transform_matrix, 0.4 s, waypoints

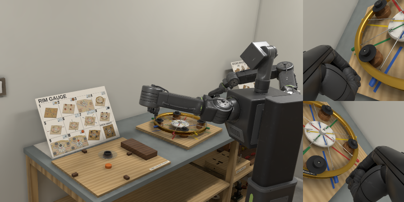R 515 -90 161, 1 0 -100, 76 65 1, 0, tips 18 38 68, 15 41 105, 5 36 62, -8 34 56, -18 31 46. L 538 284 111, 0 0 -100, -94 34 0, 0, tips 20 -39 69, 14 -43 105, 5 -37 62, -9 -34 56, -18 -32 46. Base. Camera -1036 1107 787, 85 -43 -31, -43 -90 7
right matrix: -0.654 0.756 0.009 0.515 0.756 0.654 -0.002 -0.090 -0.007 0.005 -1.000 0.161; gripper: 0.000; thumb: 0.018 0.038 0.068; index: 0.015 0.041 0.105; middle: 0.005 0.036 0.062; ring: -0.008 0.034 0.056; little: -0.018 0.031 0.046
left matrix: -0.342 -0.940 -0.003 0.538 -0.940 0.342 -0.005 0.284 0.005 0.001 -1.000 0.111; gripper: 0.000; thumb: 0.020 -0.039 0.069; index: 0.014 -0.043 0.105; middle: 0.005 -0.037 0.062; ring: -0.009 -0.034 0.056; little: -0.018 -0.032 0.046
base: 0.000 0.000 0.000

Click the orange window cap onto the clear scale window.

right matrix: -0.500 0.866 0.001 0.478 0.866 0.500 -0.005 -0.159 -0.005 -0.002 -1.000 0.193; index: 0.015 0.041 0.104; middle: 0.005 0.036 0.063; ring: -0.008 0.033 0.056
left matrix: -0.340 -0.940 0.001 0.540 -0.940 0.340 0.001 0.300 -0.001 -0.001 -1.000 0.080; middle: 0.006 -0.037 0.063; little: -0.018 -0.031 0.046
